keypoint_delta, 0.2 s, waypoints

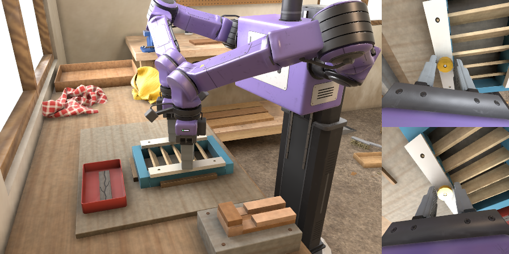R -54 436 885, 0 100 0, -6 0 -100, 37. L -12 437 736, 0 100 0, 6 0 100, 37. Base. Camera 1309, 0 42 91, 100 1 0

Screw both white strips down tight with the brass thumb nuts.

R500500501466500491532500508 L500500500467500492533500508 B500500500
